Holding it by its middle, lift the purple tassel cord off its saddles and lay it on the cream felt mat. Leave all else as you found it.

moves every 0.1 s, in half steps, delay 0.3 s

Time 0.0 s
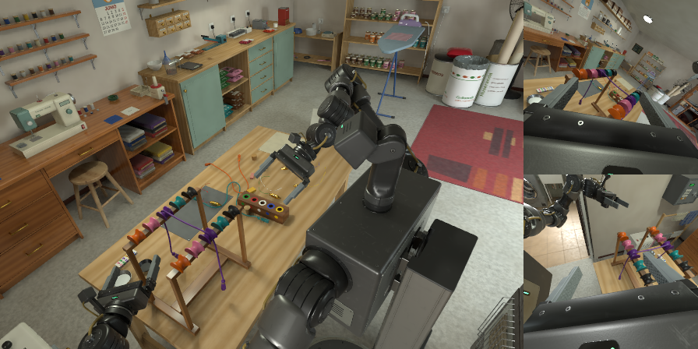C538 R495647418429549450433473569110e563608512 L407667374497507600595471505110e453700282

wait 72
R500498500 L500498500
R500490500e500492500 L500490500e500492500
R500478500e500478500 L500476500e500478500
R500462500e500462500 L502460499e500462500
R503448501e504450498 L502448499e497450499
R503442501e504448500 L503442501e497446499
R502442499e504448500 L501444502e497446499
R500450500e500452500 L501450502e498452501
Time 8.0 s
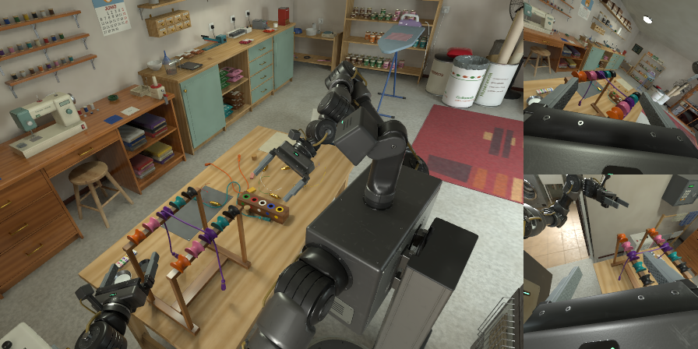C538 R495642418429550450433473569110e563602512 L407662374497507600595471505110e453694282

R500454500e500452500 L500454500e500454500
R498456501e498454501 L500456500e501456502
R500454500e500454500 L500454500e502454499
R500454500e500454500 L500454500e500454500
R502454499e500454500 L500452500e500454500
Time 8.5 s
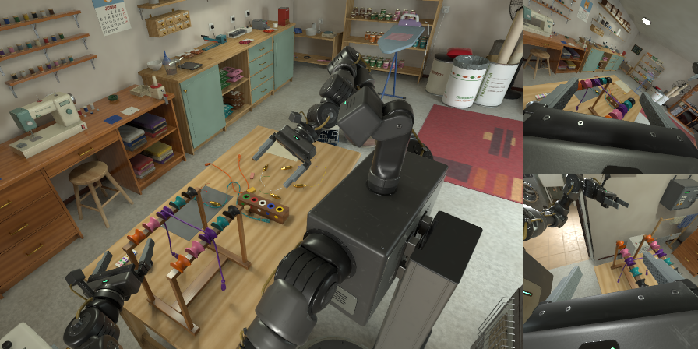C538 R495630418429550450433473569110e564590512 L407650374497507600595470505110e453682281

R500456500e498454501 L500456500e501456502
R500464500e495458503 L500464500e505460502
R501480502e495474503 L500480500e506474499
hold
hold
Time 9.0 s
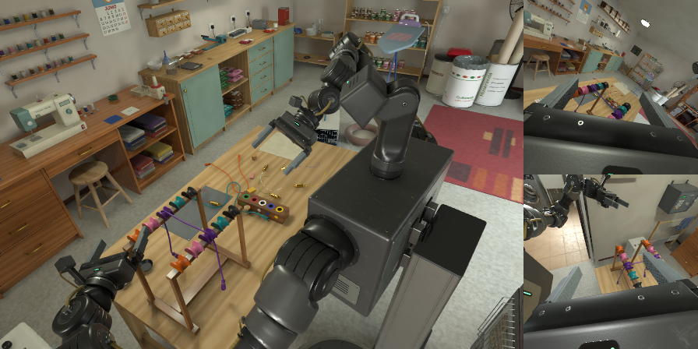C538 R495619418429549450433473569110e563580512 L407639374497507600595471505110e453672282

R500498500
hold
hold
hold
hold
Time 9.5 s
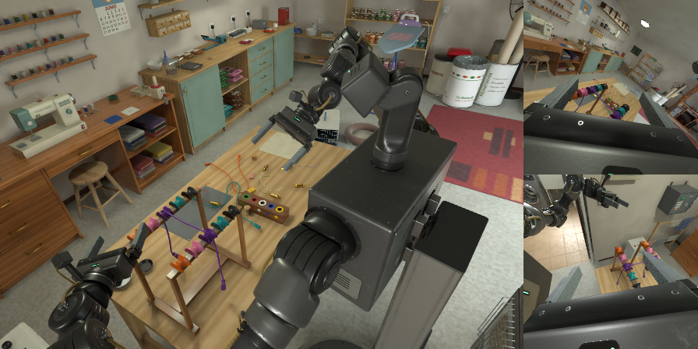C538 R495617418429550450433473569110e563578512 L407637374497507600595470505110e453670282

hold
L504508513492496497460
L510518529484492494460
L518528547476486492460
L522534558470482488470
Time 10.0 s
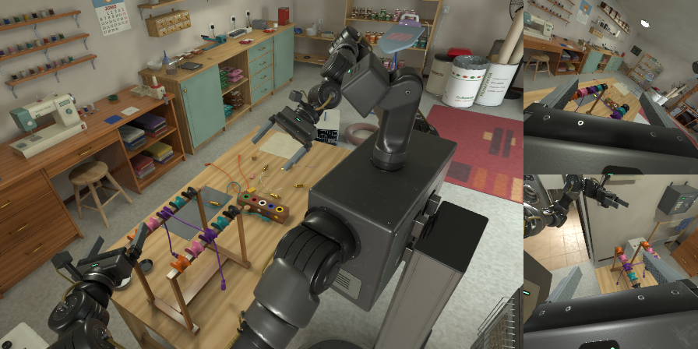C538 R495617418429549450433473569110e563578512 L407637374497507600595471505110e453670282

L525534566465482488500
L524532564465482488500
L525528555471484490500
L520524546476486492500
L516516532483490493500
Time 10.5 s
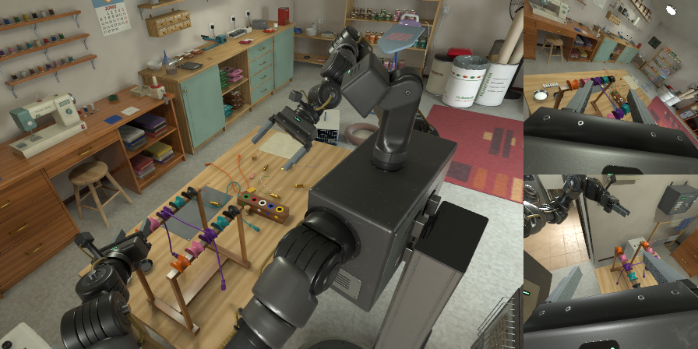C538 R495617418429550450433473569110e563578512 L411644385488527596592466521060e449664282

L511512523487492495500
L510510520489494496500
L510510520489494496500
L511510523487494495500
L513514527484492494500
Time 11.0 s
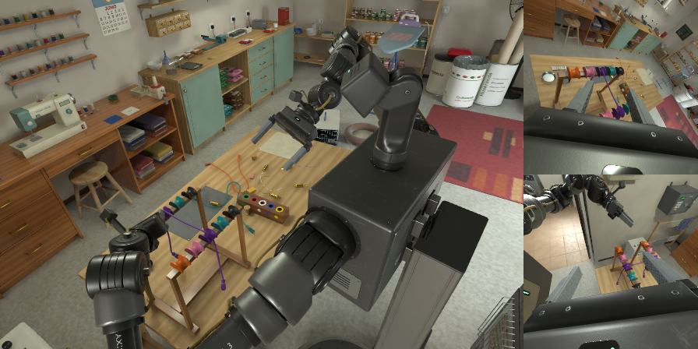C538 R495617418429550450433473569110e563578512 L415649396481546587586466537060e439647284

L514516533481492494500e453486572
L516518537480490492500e451482582
L518520540479488493500e449472592
L520522541476488492500e451456595
L520522541476488492500e457436585
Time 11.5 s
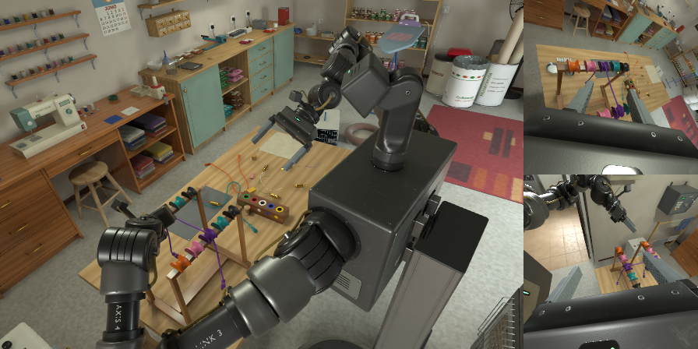C538 R495617418429550450433473569110e563578512 L418652401478555580583467545060e432644293

L518520536479488493500e468422571
L515520531481488494500e476426556
L513520527481490494500e481432556
L512524530479490493500e487428569
L514530533476488492500e489422581
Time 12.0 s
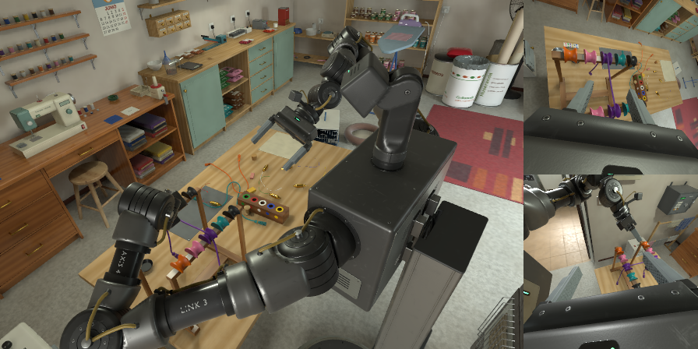C538 R495617418429549450433473569110e563578512 L422658411475571566575471560060e420629316

L515538539471486490500e493420599
L514544542468482489500e500426614
L514550542465482488500e506436617
L511552537465482488500e513448614
L506548526471484490500e515462595
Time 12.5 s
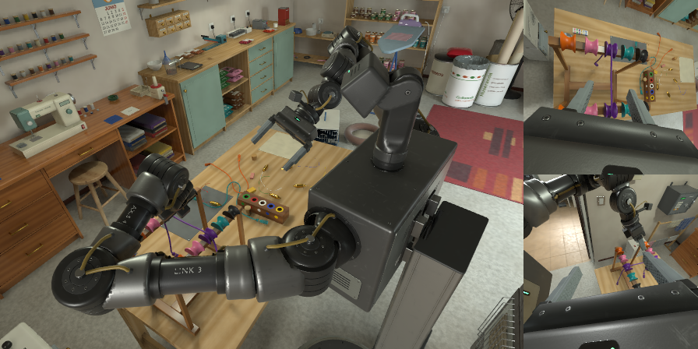C538 R495617418429550450433473569110e563578512 L425665419475584548566479572060e418612336

L502536517479488493500e515468566
L499522507489494496500
L501508502495498498500
hold
L502498499500500500500
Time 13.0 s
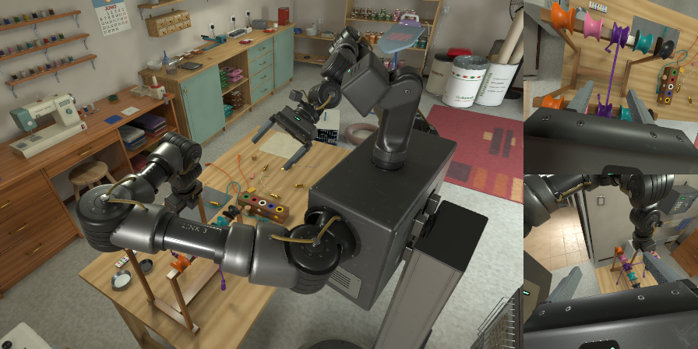C538 R495617419429549450433473569110e563578512 L427675426477594524555492583060e420603355

L500500500
hold
hold
hold
hold
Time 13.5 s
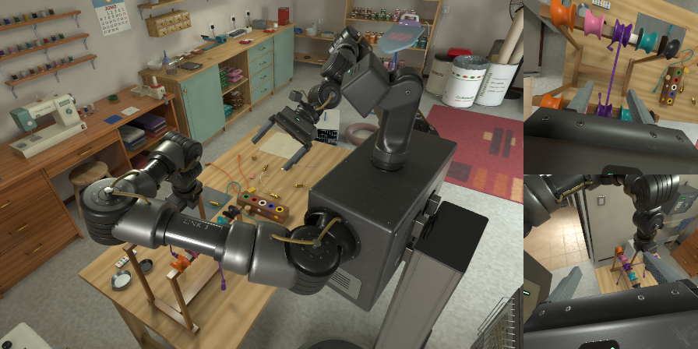C538 R495617418429549450433473569110e563578512 L427676426477595523555493583060e420603356

hold
hold
hold
hold
hold
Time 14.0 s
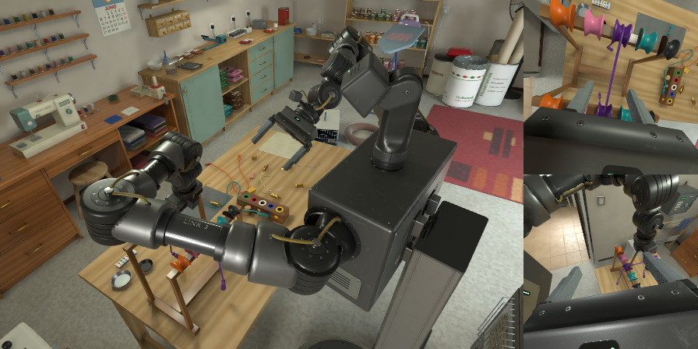C538 R495617418429549450433473569110e563578512 L427676426477595523555493583060e420603356

hold
hold
hold
hold
hold
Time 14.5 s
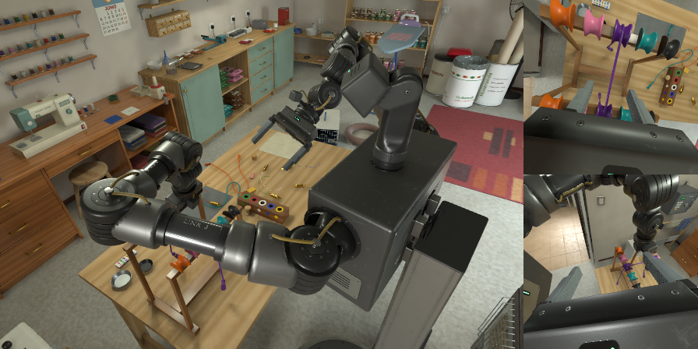C538 R495617418429549450433473569110e563578512 L427676426478595523555493583060e420603356

hold
hold
hold
hold
hold
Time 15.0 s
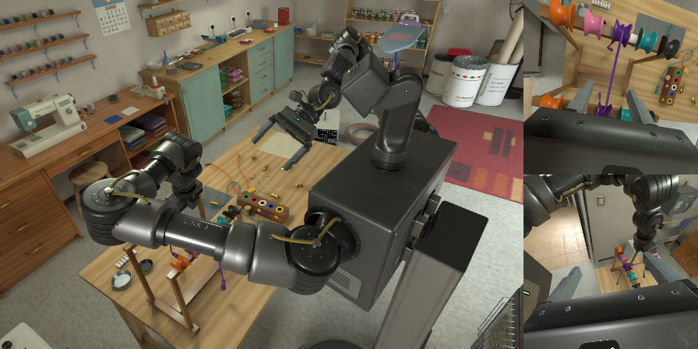C538 R495617418429549450433473569110e563578512 L427676426477595523555493583060e420603356

hold
hold
hold
hold
hold
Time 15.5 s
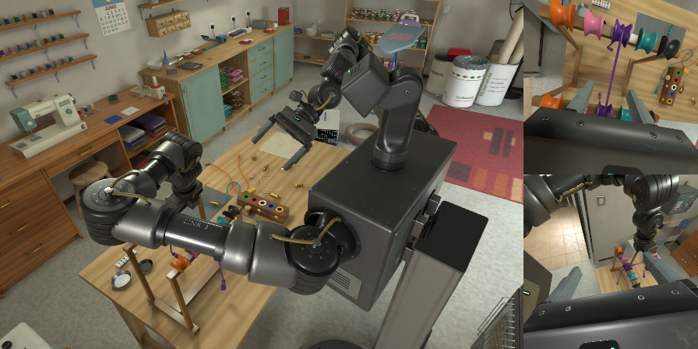C538 R495617418429549450433473569110e563578512 L427676426477595523555493583060e420603356

hold
hold
hold
hold
hold
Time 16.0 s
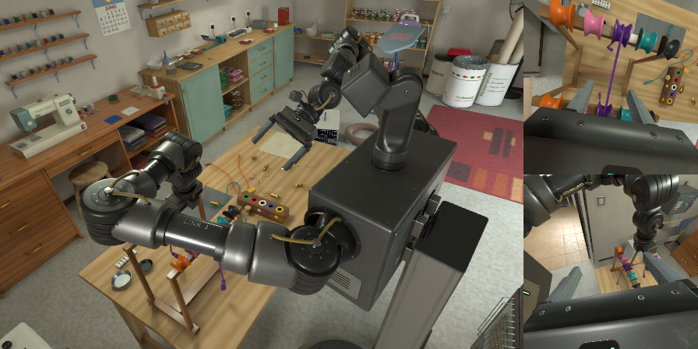C538 R495617418429549450433473569110e563578512 L427676426477595523555493583060e420603356

hold
hold
hold
hold
hold
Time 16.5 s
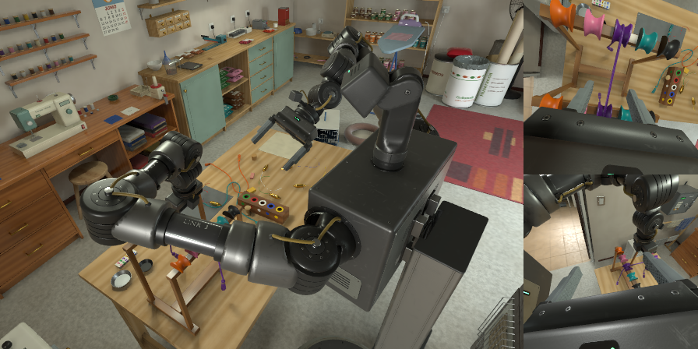C538 R495617418429549450433473569110e563578512 L427676426477595523555493583060e420603356

hold
L499506503
L495516504e502496504
L493530508e503498510
L490542512e503496512
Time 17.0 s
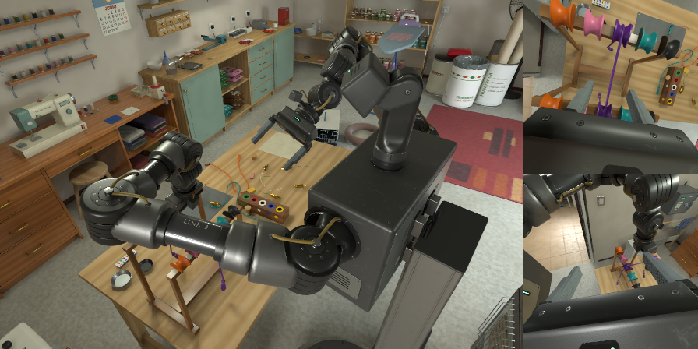C538 R495617418429549450433473569110e563578512 L427676426477595523555493583060e420603356

L486560518500502500500e501508515
R500500500 L483574520
L485568519
L488554512
L493530508
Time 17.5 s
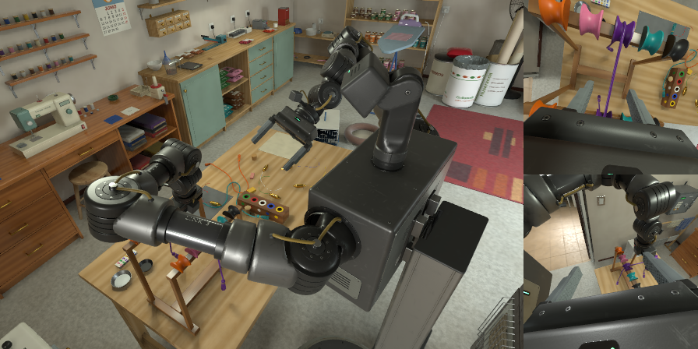C538 R495617418429550450433473569110e563578512 L424686429478595523555493583060e421605359

hold
hold
hold
hold
hold
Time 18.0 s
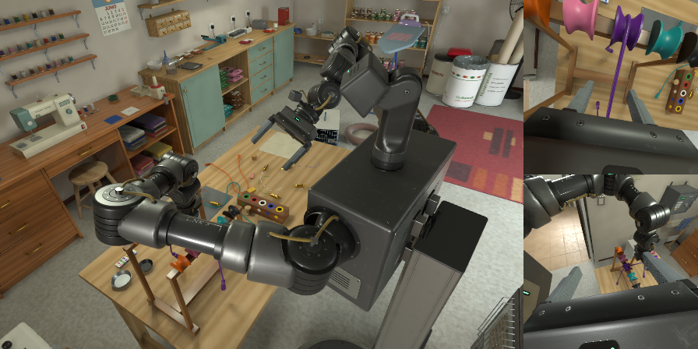C538 R495617418429550450433473569110e563578512 L422695432478595523556493583060e420610361

hold
L500500500500500500460
L502498499500500500460
L502498499500500500460
L502500499500500500460
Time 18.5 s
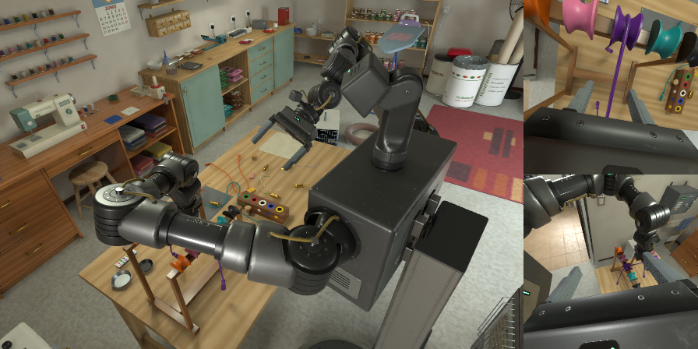C538 R495617418429550450433473569110e563578512 L422695432478595523555493583060e420610361

L500500500500500500460
hold
hold
hold
hold
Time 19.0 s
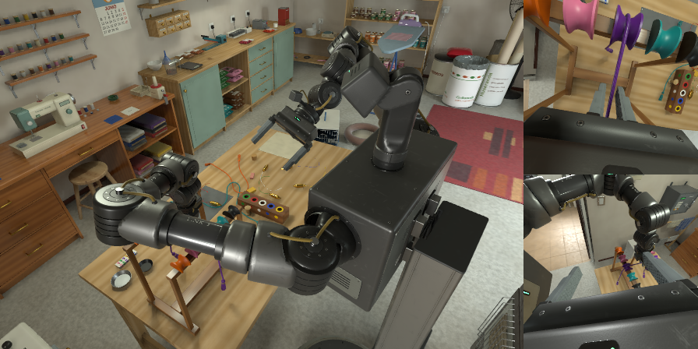C538 R495617418429549450433473569110e563578512 L422695432478595523555493583006e420610361

hold
hold
hold
hold
L500496500
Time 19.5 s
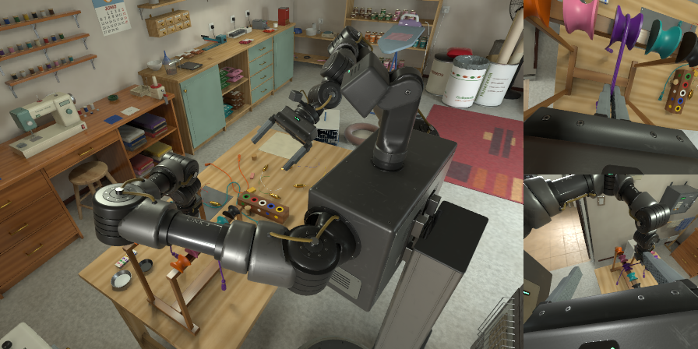C538 R495617418429549450433473569110e563578512 L422695432478595523555493583005e420610361

L500476500
L500448500
L500414500e510436488
L502390499e519408489
L502376499e527396487
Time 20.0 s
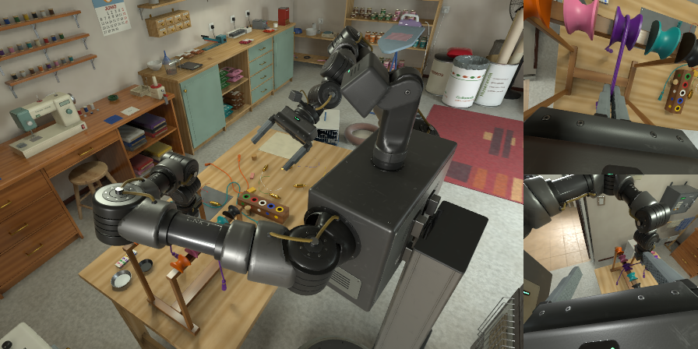C538 R495617418429550450433473569110e563578512 L422692432478595523555493583005e421607360

L502374499e533394486
L502372499e542392486
L500372500e548394483
L500374500e548408483
L500374500e553410485
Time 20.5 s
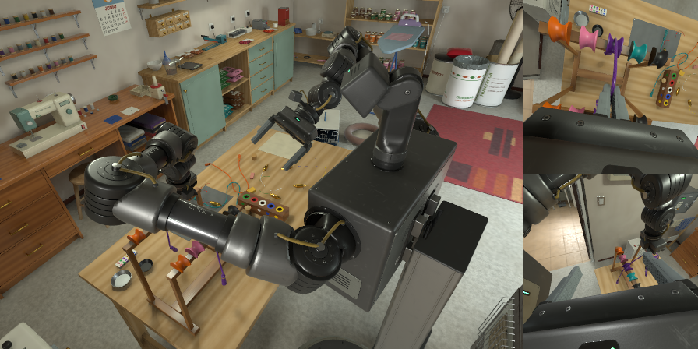C538 R495617418429549450433473569110e563578512 L422666431478595523556493583005e427584357

L500374500e555418489
L500374500e556424491
L503374501e564426493
L500374500e566428499
L500374500e570434506
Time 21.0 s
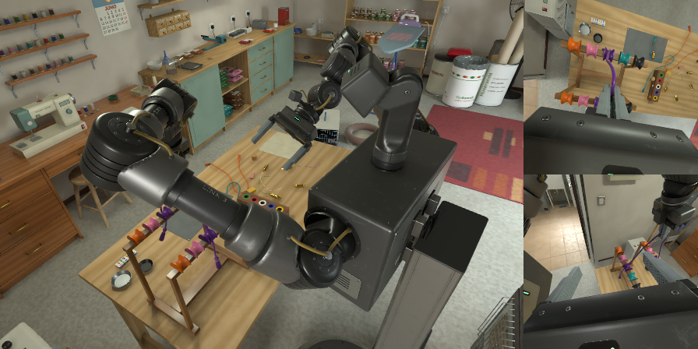C538 R495617418429549450433473569110e563578512 L422636431478595523556493583005e439564354

L500374500e577436511
L500374500e582440522
L500378500e582448531
L501396502e569464537
L501420502e556476537
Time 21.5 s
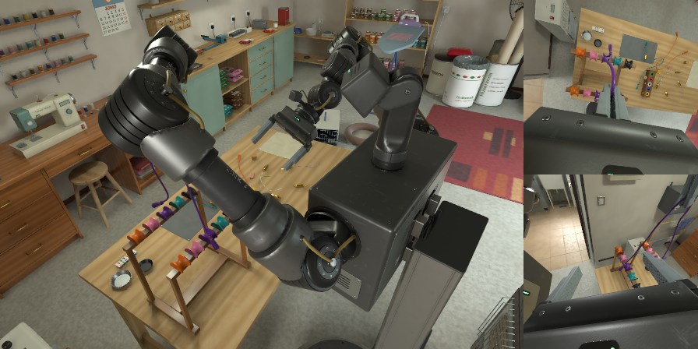C538 R495617418429550450433473569110e563578512 L422606431478595523556492583005e456548355

L500456500e534488524
L498482501e516498510
hold
hold
hold
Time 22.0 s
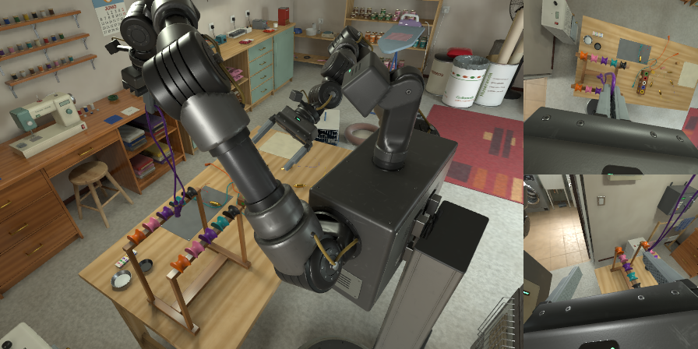C538 R496617418429549450433473569110e563578512 L423587432478595523556493583005e468542362

L502500499
hold
hold
L500500500501500502500
hold
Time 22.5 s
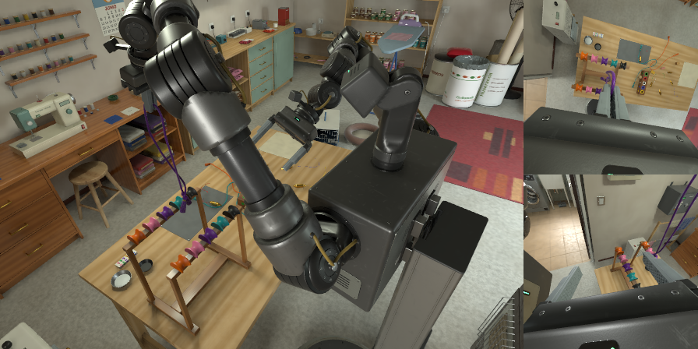C538 R495617418429550450433473569110e563578512 L422587431478595523555493583005e468542362

hold
hold
hold
hold
hold
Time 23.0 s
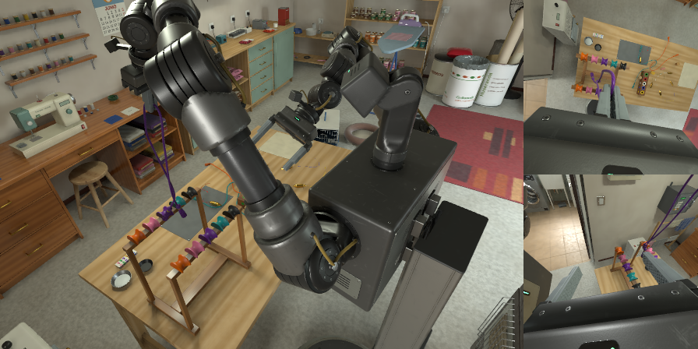C538 R495617418429550450433473569110e563578512 L422587431477594524556493583005e468542362

hold
hold
hold
hold
B501500496
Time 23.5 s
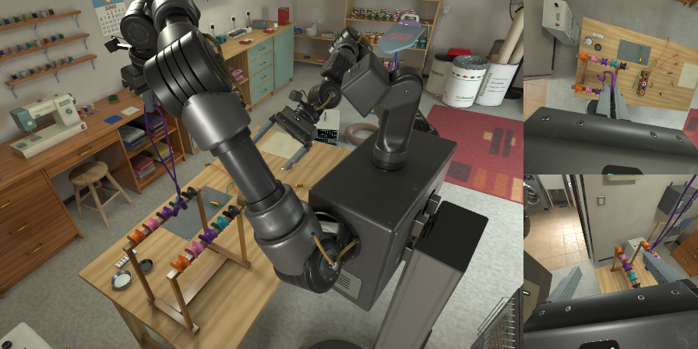C538 R495617418429549450433473569110e563578512 L422587432477594524556493583005e468542362

B503500489
B506500480
L500500504 B509500472
B511500463
B513499456
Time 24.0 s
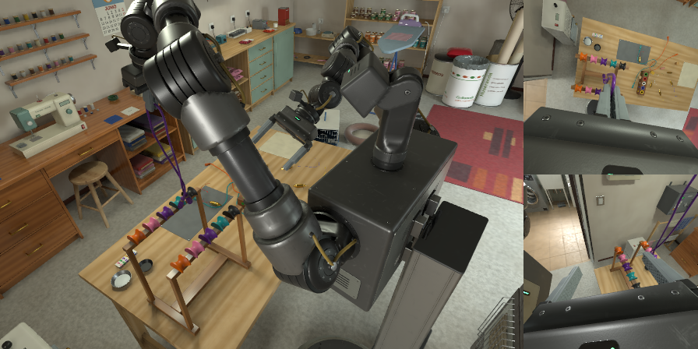C538 R496617420428550452434473570110e566578513 L423587434477594524557493582005e466542365

R502500504 L503500505 B515499448
B517499443
B519499437
B521499431
R502500504 L502500504 B522498426
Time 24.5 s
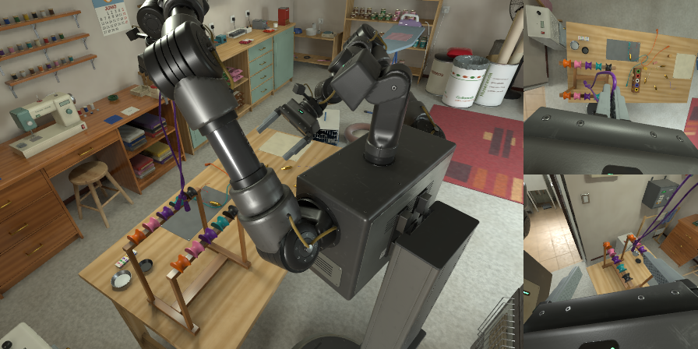C538 R498617435421550463446473579110e583578516 L429587460481594527569493572005e461542387

B523498420
B524498419
B525498417
B526498414
B526498412
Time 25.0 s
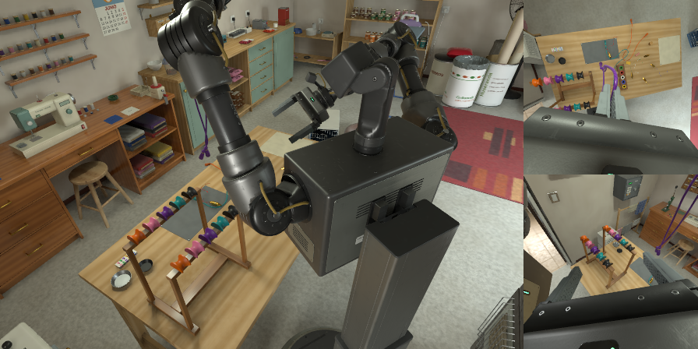C538 R507617457415550482465473590110e607578517 L445587498488594531583493555005e460542416

B526498412
B527498411
B526498414
B525498415
B524498417
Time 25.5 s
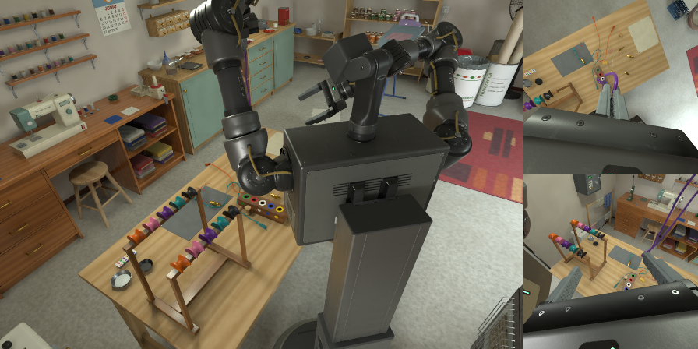C538 R529617484414550511497473596110e645578506 L484587543499594533597493524005e473542465

B524498421
B522498427
B521498431
B519498437
B517499444
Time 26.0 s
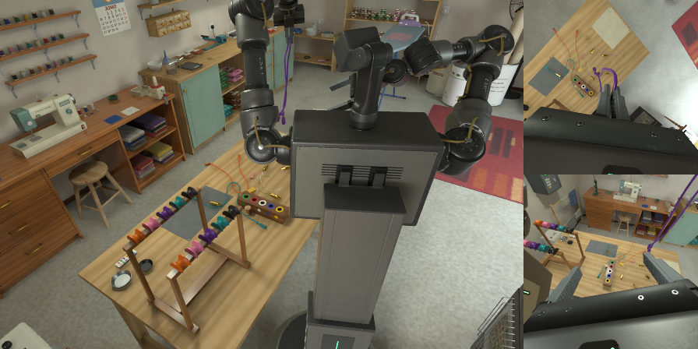C538 R554617501421549536525473593110e671578488 L529587570508594532600493495005e494542498

B515499450
L496498497 B513499457
B510499464
B508499472
R495500498 L495500498 B506499480
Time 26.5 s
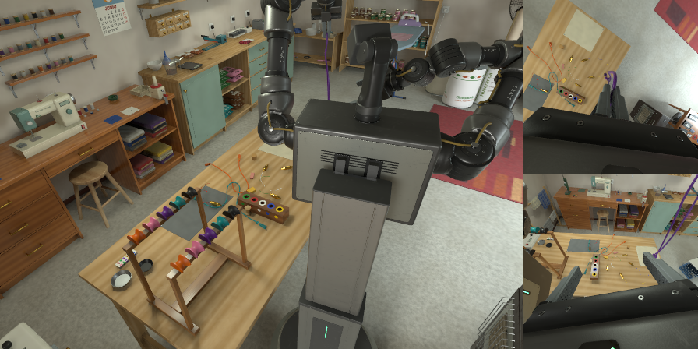C538 R575617508430549551544473586110e685578472 L564587581515594529596493474005e514542517

B503499489
R496500500 B503499497
L493498499 B510499501
B522499504
B534500509
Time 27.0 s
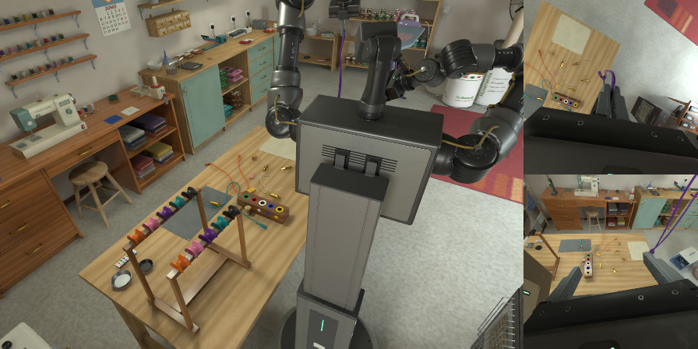C538 R582617509434549557550473582110e689578467 L577587583517594528594493467005e520542522

B545500514
B554500515
B561501515
B565501517
B567501517
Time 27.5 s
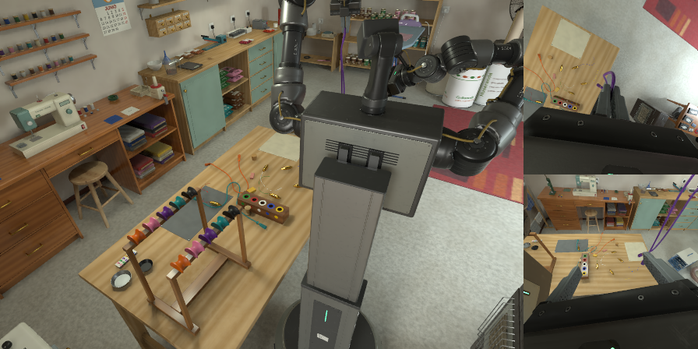C538 R586617519434549556550473582110e694578479 L580586592517594529594493468005e525542532

B567501515
B563501516
B558501514
B550501512
L497498495 B540501509
